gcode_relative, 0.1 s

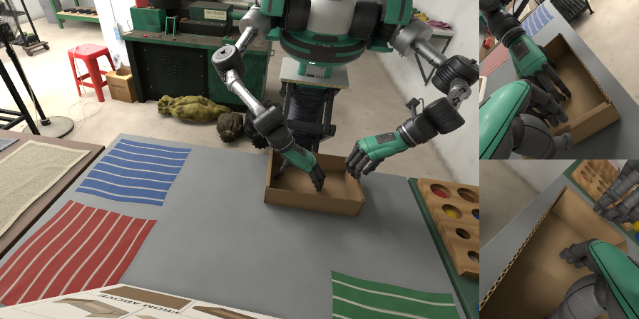R 571 -37 816, 1 2 -100, -4 100 2, 96, tips 16 -13 123, 21 106 124, 4 106 125, -13 107 122, -28 103 103. L 566 121 886, 0 -2 -100, -4 100 -2, 15, tips 15 -32 125, 21 -61 126, 4 -63 125, -12 -63 122, -27 -65 109. Base. Camera 1157 -123 1357, -75 -12 -65, -19 98 5

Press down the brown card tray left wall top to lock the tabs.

T2 G91 G1 X0.0 Y0.0 Z0.0 A0.0 B0.0 C0.0 S5.6
T2 M100 (index) 0.1 1.5 0.4
T2 M100 (middle) 0.0 1.4 0.0
T2 M100 (ring) 0.0 1.4 0.0
T2 M100 (little) 0.0 1.3 0.0
